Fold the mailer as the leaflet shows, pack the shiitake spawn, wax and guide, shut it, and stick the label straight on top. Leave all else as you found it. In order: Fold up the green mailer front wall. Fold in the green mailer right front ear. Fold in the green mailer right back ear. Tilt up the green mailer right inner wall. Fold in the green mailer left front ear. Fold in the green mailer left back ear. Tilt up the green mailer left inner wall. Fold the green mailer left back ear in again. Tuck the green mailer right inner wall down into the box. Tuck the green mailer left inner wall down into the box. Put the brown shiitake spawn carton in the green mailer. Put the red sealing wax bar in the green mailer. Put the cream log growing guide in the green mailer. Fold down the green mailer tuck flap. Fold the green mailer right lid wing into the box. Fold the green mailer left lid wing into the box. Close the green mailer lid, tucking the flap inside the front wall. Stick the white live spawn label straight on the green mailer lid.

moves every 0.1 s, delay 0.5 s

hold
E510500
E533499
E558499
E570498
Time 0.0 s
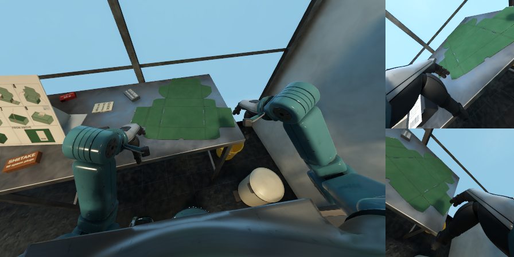C554 R547597328500600500486500599096t515488623i521606624m504606625e599594274 L453605308500600500514500401096t515512623i521394624m504394625e437611242 E492553

E560499
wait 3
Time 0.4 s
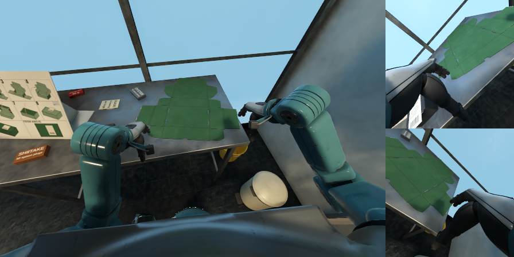C553 R555597324500600500494500600096t515488623i521606624m504606625e602594266 L459605312500600500506500400096t515512623i521394624m504394625e438611247 E497553

hold
hold
hold
hold
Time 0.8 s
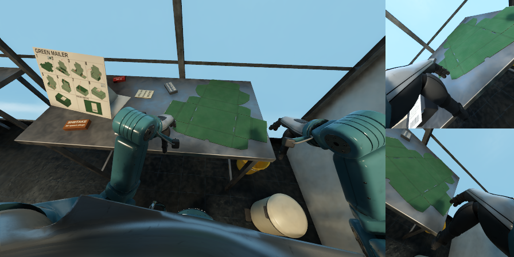C553 R575597309500600500518500598096t515488623i521606624m504606625e607594241 L479605319500600500482500402096t515512623i521394624m504394625e443611261 E510553

R500498500 L500498500
R500491500e499492499 L500491500e504492497
R500483500e498483498 L500483500e506483494
R500476499e498478498 L500477499e506478494
R500475499e498477500 L500475499e506477497
R500477501e498478500 L500476500e506478497
R500482501e498480497 L500482501e504479494
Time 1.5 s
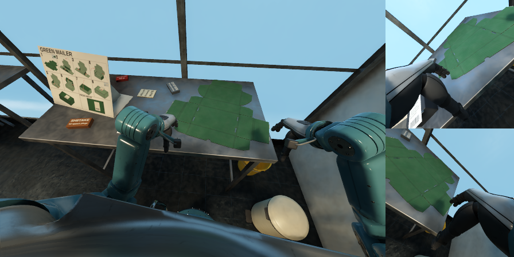C553 R576597308500600500519500598096t515488623i521606624m504606625e608594241 L480604320500600500481500402096t515512623i521394624m504394625e444611262 E511553

R500489500e498485494 L500490500e502484491
Le502493493
hold
L500500501
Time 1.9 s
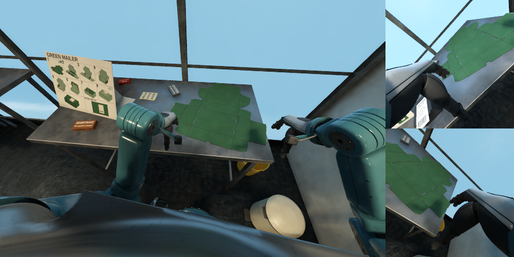C553 R576595311500600500519500598096t515488623i521606624m504606625e607593243 L480604322500600500481500402096t515512623i521394624m504394625e447611263 E511553

hold
hold
B503499501
B515495504
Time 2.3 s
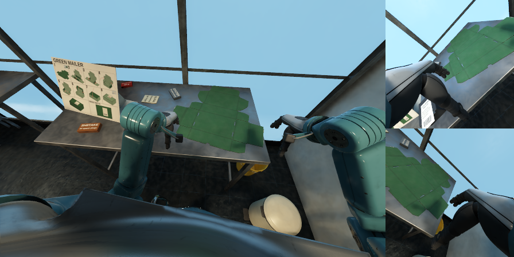C553 R577597313500600500519500598096t515488623i521606624m504606625e607594243 L481605324500600500481500402096t515512623i521394624m504394625e449611262 E511553

B529490508
B540487512
B541487512
B534489510
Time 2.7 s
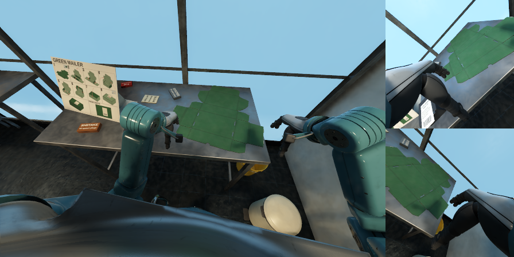C553 R577597313500600500519500598096t515488623i521606624m504606625e607594243 L481605323500600500481500402096t515512623i521394624m504394625e449611262 E511553

B519493506
hold
hold
hold
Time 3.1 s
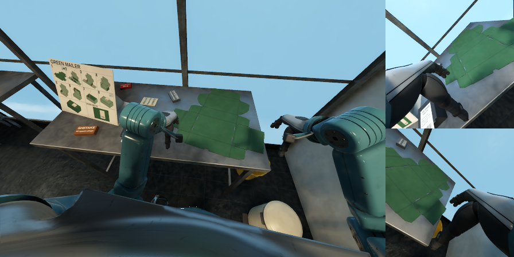C553 R576597313500600500519500598096t515488623i521606624m504606625e607594243 L481605324500600500481500402096t515512623i521394624m504394625e449611262 E511553

hold
hold
hold
hold
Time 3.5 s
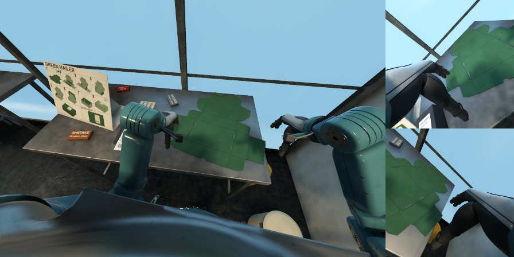C553 R576597312500600500519500598096t515488623i521606624m504606625e606594243 L481605323500600500481500402096t515512623i521394624m504394625e448611261 E511553

hold
hold
Lm500501500
Li498500500m500515500
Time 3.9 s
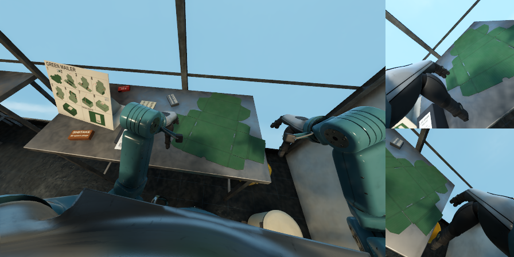C553 R576597312500600500519500598096t515488623i521606624m504606625e606594243 L481605323500600500481500402096t515512623i521394624m504394625e449611261 E511553

Li496500500m500547485
Li495500500m501555465
Lm502541453
Li498500500m502517465
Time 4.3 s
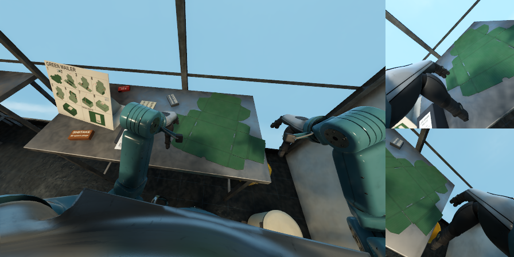C553 R577597312500600500519500598096t515488623i521606624m504606625e607594243 L481605323500600500481500402096t515512623i521394624m504394625e449611262 E511553

hold
Lm500501494
hold
Rm500499500 Lm500500499
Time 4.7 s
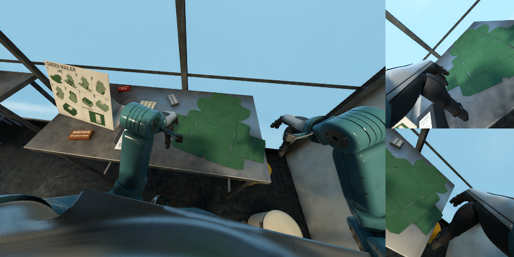C553 R577597312500600500519500598096t515488623i521606624m504606625e607594243 L481605323500600500481500402080t515512623i517394624m504439610e449611262 E511553

Ri498500500m500485500
Ri496500500m500453485
Ri495500500m501445465
Rm502459453
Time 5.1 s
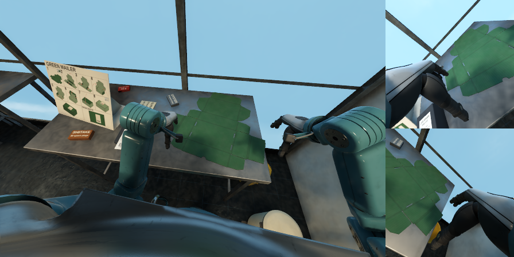C553 R577597312500600500519500598096t515488623i521606624m504606625e607594243 L481605323500600500481500402072t515512623i516395624m506456575e449611262 E511553

Ri498500500m502483465
hold
Rm501499494
hold
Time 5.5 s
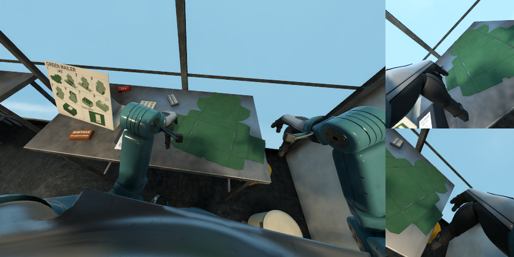C553 R577597312500600500519500598085t515488623i518605624m504572618e607594243 L481605323500600500481500402072t515512623i516394624m506456574e449611262 E511553

R503506508502501499500t500505501i500495501 L501505513502501499500t500495501i500505501e488499506
R507517521506503498500t500511501i500489501 L503513536507503498500t500489501i500511501e466496518
R510525531510504497500t500512501i500488501 L504519553510504497500t500489501i500509501e453491527
R512527534511504497500t500506500i500494500 L504521559510504497500t500494500i500506500e462489525
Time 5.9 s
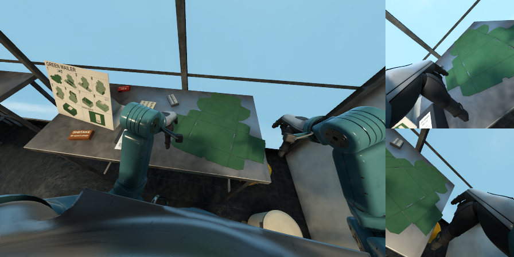C553 R577597312500600500519500598072t515488623i516605624m506544576e607594243 L481605323500600500481500402072t515512623i516394624m506456574e449611262 E511553

R513526534511504497500t500505500i500496500 L504521559510504496500t500495500i500505500
R512527534511504497500t500507501i500492501 L504520558511504496500t500491501i500511501m500500499
R512528534511504497500t500503500i500498500 L504521558512504496500t500497500i500502500m500501500
R511528535511504497500 L504521559512505496500
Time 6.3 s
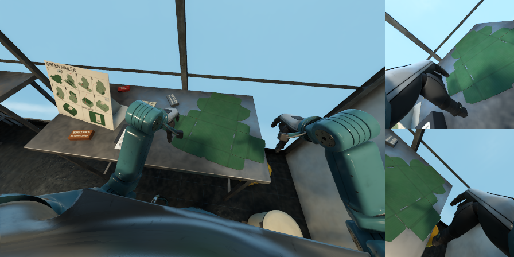C553 R579602319502600506522494597059t515496624i516597625m507544574e606595242 L482609334501600506479506402060t515504624i516403625m506456574e442610265 E511553

R511527535511504497500 L504521559512505496500m500500501
R512527535512504497500 L505521559511504497500
R512526534512504497500 L505521557511504497500
R511526532511504497500 L505520555511504497500e509477534
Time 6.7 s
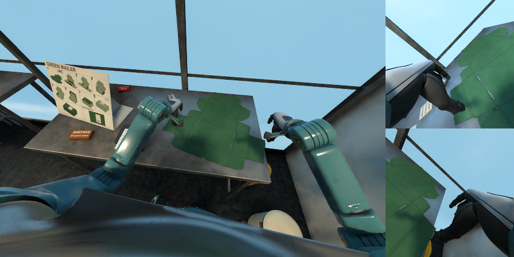C553 R584613334507598521527478594047t515504625i516588626m507544574e603598239 L483617360507598520474521406047t515496625i516412626m506456574e433606275 E511553

R509521527509503497500 L504516545509503497500
R504511515 L501508525505502498500
R501503504
L500500499501500500500
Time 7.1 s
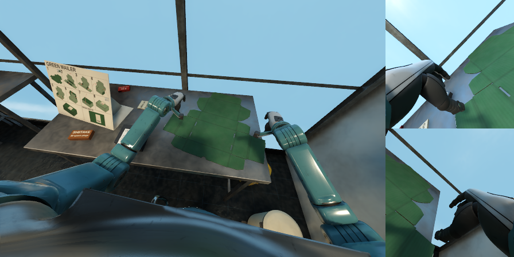C553 R590625349513593535531463587049t515503624i516590625m507544574e596602241 L485626386513593535469537412049t515497624i516409625m506457575e435602284 E511553

hold
hold
R499513500 L500513500
R499525498 L499525499
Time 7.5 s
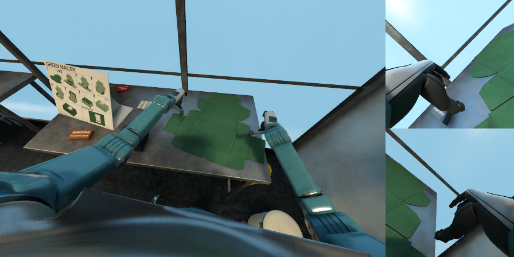C553 R592631359517588543532453582049t515503624i516590625m507544574e589604245 L487632401518589543467546418049t515497624i516409625m506456575e439593296 E511553

R498524496 L498524496
R497516494 L497516493
R496508489e500503490 L495509487
R494502487500499500500e504502487 L493503481500498500500
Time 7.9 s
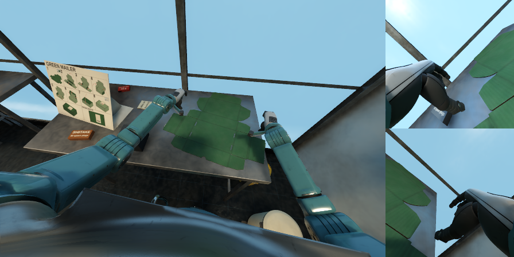C553 R593632359517588544532453582049t515503624i516590625m507544574e589604245 L487632401517588544467547418049t515497624i516409625m506456575e439593296 E511553

R494502488500496500500t500498500 L491502474500496500500
R495502490500494500500t500497500 L489502470500495500500t500503500
R495502491500494500500t500496500 L487502468500494500500t500504500
R495501492500494500500t500495500 L487502467500493500500
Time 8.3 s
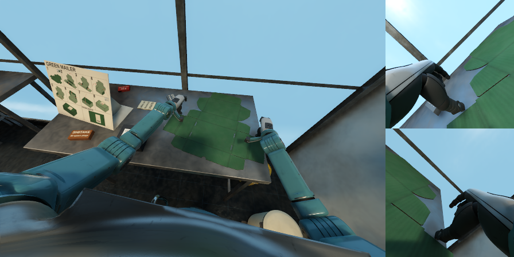C553 R591641357517588544532453582048t515504624i516590625m507544574e586606243 L486641399517588544467547418048t515496624i516409625m506456575e440594295 E511553

R495501492500493500500t500494500 L487502467500493501500t500505500e496515463
R495502491499493500500 L487502467499493501500e489511467
R495502491499494500500t500494499 L487502468499493500500t499506499e486508470
R495502492500494500500i499500500 L488502470500494500500e486506472
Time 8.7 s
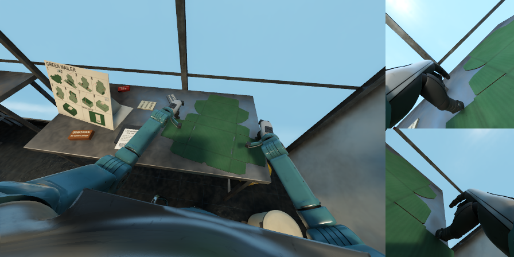C553 R589641352515588545527453584046t515506625i516590625m507544574e589606239 L482641388515588545472547416046t515494624i516409625m506456575e437603283 E511553

R496502494500495500500 L491502475500495500500e491504476
R496502495500496500500 L493501480500496500500t499505499
R497497497500497500500t499494499 L495497486500497501500
R498491499499498500500 L496491491500498501500t500505500
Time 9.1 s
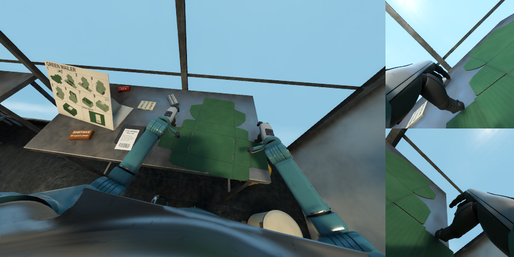C553 R587641349510588546520453586047t515505625i516590625m507544574e593605235 L476641374511588546481547414047t516495625i516409625m506456575e435609268 E511553

R500480504t500499500 L498480499500498500500t500502500
R500473507500499500500t500503501 L500473505t500498500
R500481505t500504501 L501481505t500496500
L501493502
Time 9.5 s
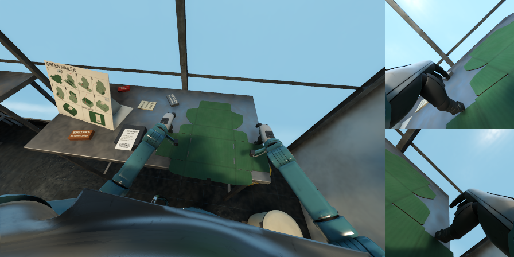C553 R585641346507588547514453587049t515503624i515590625m507544574e597603233 L473641364508588546486547413050t515498624i516409625m506456575e431611257 E511553

R500499500
Rt501501500
R498500498i501497496 L503500500499502501500
R490501483500499500500t501504496i501491488 L517501497496512504500
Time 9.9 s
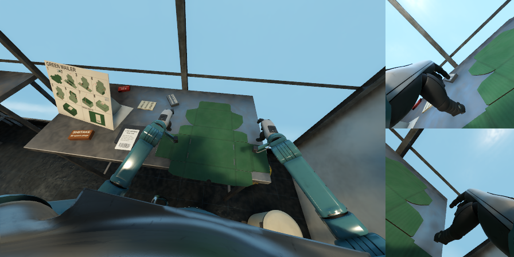C553 R585632348507588546512453587052t515500624i515590625m507544574e601601234 L472632364506588547488547413052t515500624i516409625m506456575e430611257 E511553

R481502467499497500500t501509489i501489483 L532501494492522507500
R476502460498497500500t500512483i500494489 L539501491490526509500
R476502460498497500500t499505490i500497494e502500470 L541502491490527510500
R476502460498497501500t500503492 L541503491490527510500
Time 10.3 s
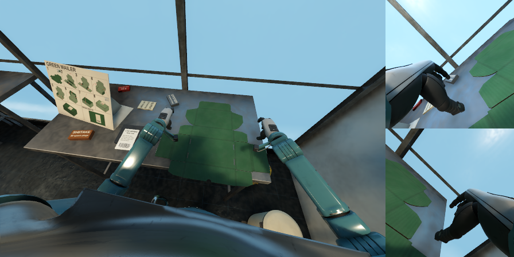C553 R585632348506588546512453588049t515503624i515590625m507544574e601600235 L472632364506588546488547413050t515498624i516409625m506456575e430611258 E511553

R476502460498496501500t499501500i500499499 L541502491490527509500
R476502459498496500500t500507500i501494499m500500498 L542501491489528509500i499500500
R475503460498497500500t500502499i500500499m499500500 L542501491489528509500
R474504461498497500500i500501500 L539502492491527509500
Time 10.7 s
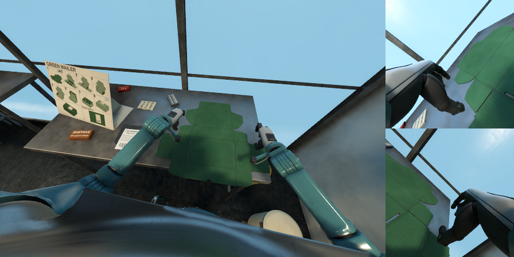C553 R577632334505589545509455589032t516514612i516578609m507544574e601602225 L486632361509594534456534417050t515498624i516409625m506456575e424607268 E511553

R473505462498496500500t501498498m500500501 L535504493492527508500
R469509465499495500500e488498473 L525507495494528505500
R465513469501495500500e483500474 L514511497497529503500
R462516471501495500500e477502475 L506514498499529501500
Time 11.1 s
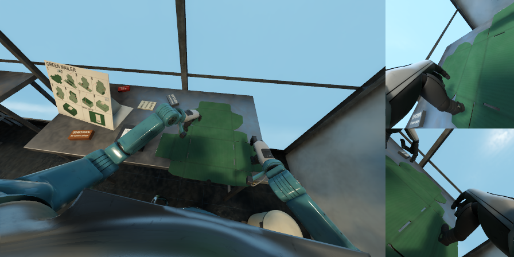C553 R566633316502590543504457590026t515518609i516574608m507544573e601601212 L504633356505599516423514438050t515498624i515409625m506456575e427599286 E511553

R462517473502494500500 L502515499500528500500
R467518479502495501500 L500514500500522500500
R474518485502496501500 L500513500500516500500
R480518492503497500500 L500513500500509500500
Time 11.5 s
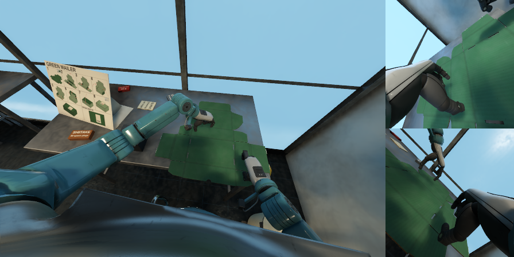C553 R553636300500591542499458591028t516517607i516577608m506544574e595601199 L516636353498600505403500474050t515498624i515409625m506456575e439590299 E511553

R485517499503499500500 L500512500
R489514505502499501500 L500509500
R491511511502499501500 L499508500
R494507518 L499508500
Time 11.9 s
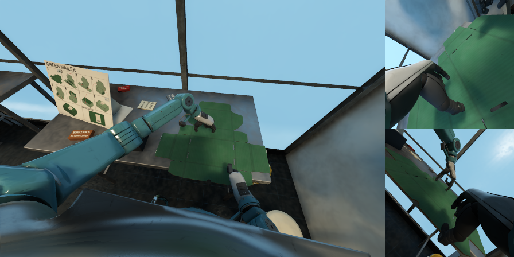C553 R538643290496590544493456589028t516517607i516577608m506544574e585601188 L517642353500600505401499510050t515498624i515409625m506456575e447585303 E511553

R496503522 L499508500t500499501
R498500516
R500500506 Li500498501
Lt500498500i500498500
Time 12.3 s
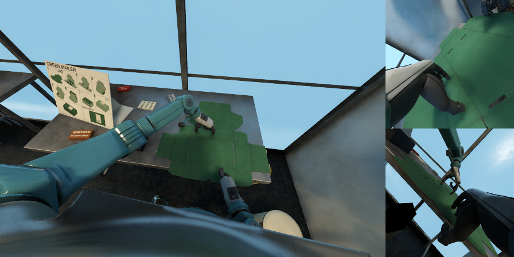C553 R532650291495588548490452587028t516517607i516577608m506544574e576603186 L518645353501600505401500516050t515498624i515410625m506456575e450584304 E511553

Li500497500
Li500499500
Lt500492500i500505500m500500498
Lt500490500i500508500m500500497
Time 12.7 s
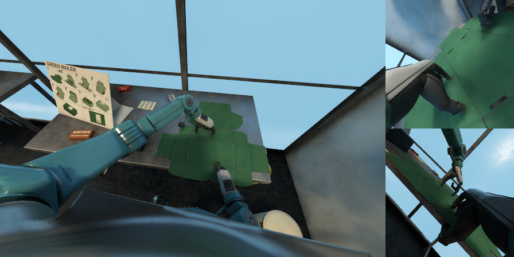C553 R530651297494587548491451587028t516517607i516577608m506544574e573606192 L518645353501600505401500516050t515498624i515411625m506456575e451584304 E511553

R501501501 Lt500492500i500505500m500500497
Lt500495501i500503501m500500497
Lt500497501i500501501m500500497
Lt500499500m500500497
Li500500499m500500499
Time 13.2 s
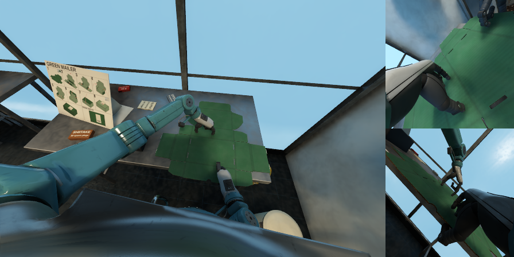C553 R530651297494587548491451587028t516517607i516577608m506544574e573606193 L518645353502600505401501516049t515498624i515411625m506456574e451584304 E511553

R500494502 Li500499500m500500501
R500483503 Lt501500500i500499500m500500502
R501472504499500500500 Lm500500502
R501465506498500500500e519501514 Lm500500502
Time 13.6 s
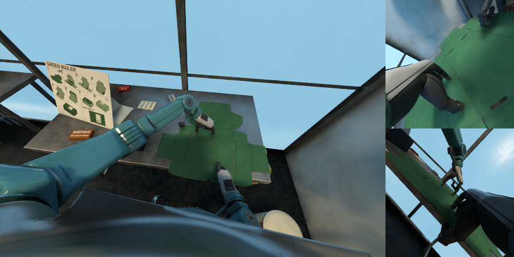C553 R530651297494587548491451587028t516517607i516577608m506544574e573606193 L518645353501600505401501516046t515495625i515412626m506456570e451584304 E511553

R502462510497500500500
R502461513497499499500 Li500499500
R502462516497499499500t499501499 Lt500501501m500500501
R503463520496500500500
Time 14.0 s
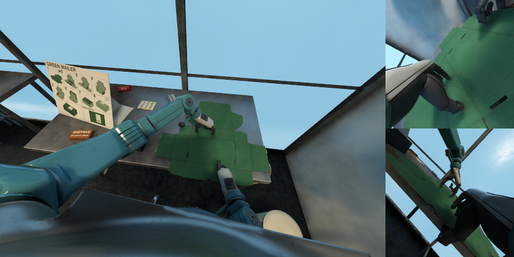C553 R531646298495587548491451587029t516516607i516577608m506544574e575606193 L518645353502600505401501516046t515495624i515412626m506456570e451584304 E511553

R503464523496500500500 Lt500501500
R503466525496500499500
R504469527496500499500
R504471530496500500500
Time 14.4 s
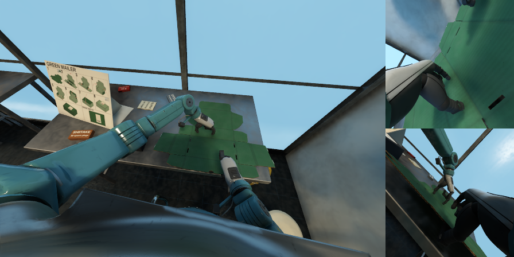C553 R531630302495589545490455589029t517516607i516577608m506544574e582607201 L518645353502600505401501516046t515495624i515412626m506456572e451584304 E511553

R503479524497500500500
hold
R499506495
R498519481
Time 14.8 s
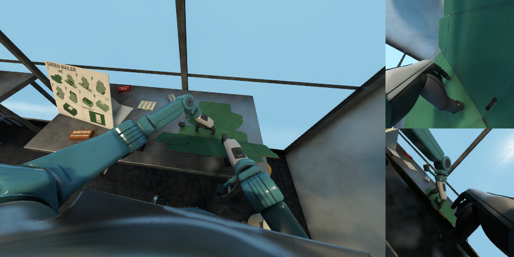C553 R532615311496592540489460591028t516517607i516577608m506544574e581610217 L518645353501600505401500516046t515495624i515412626m506456572e451584304 E511553

R497528474501500500500e509499460
R496532474502500500500t500499500e509497459
R497534478e506495461 L497508500
R497536480501500501500e503494464 L497507500
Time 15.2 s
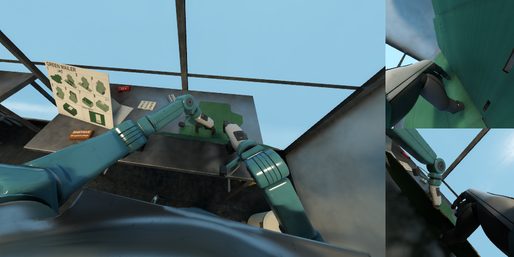C553 R533608318496593537489463592028t516517607i516577608m506544574e578611231 L518645353501600505401500516046t515495624i515412626m506456572e451584304 E511553

R497535483501500500500e502493469 L497503498
R498532486502500500500e499494476 L498497494501499501500
R499524491 L500491486502499501500
R499513495 L502487474503500500500t500502500i500499500m500500502
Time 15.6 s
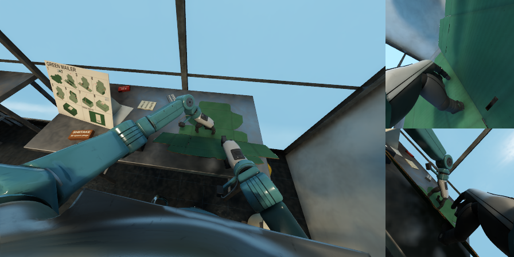C553 R532620307496592538489462592028t516517607i516577608m506544574e581610217 L518645353501600505401500516046t515495624i515412626m506456572e451584304 E511553

R500506498 L500490465504500500500
R500507499 L495496461504500499500t500501500
R500510499499501500500 L493503468504500499500
R500512499498503500500 L495512479
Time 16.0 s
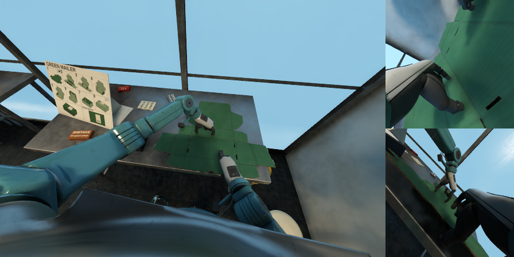C553 R531634300495591540489459591029t516516607i516577608m506544574e582608203 L518644351501600506401500515047t515496624i515410626m506456572e448585303 E511553

R501511502497504500500 L497517490
R502507505497506500500 L498519496
R504497512495509500500t500501500 L498519497t501500500i502499500
R506485520492513500500
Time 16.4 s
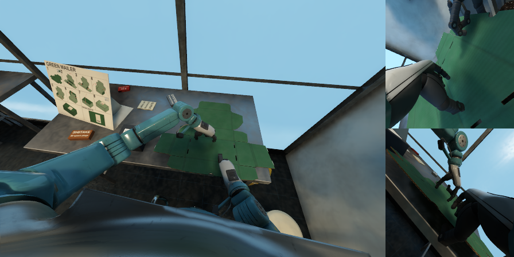C553 R531638299495591540489459591029t516516607i516577608m506544574e581607200 L517641337501599512401499515049t515497624i515410626m506456574e437592297 E511553

R508480528491516500500e476512536 L498514499i503499500
R509484532490519501500t500503499e480511548 Li504499500
R510493535491520502500t500503498e485507554 Lt502499501
R510502536492520502500e490502554 L497512498499501501500i504498501
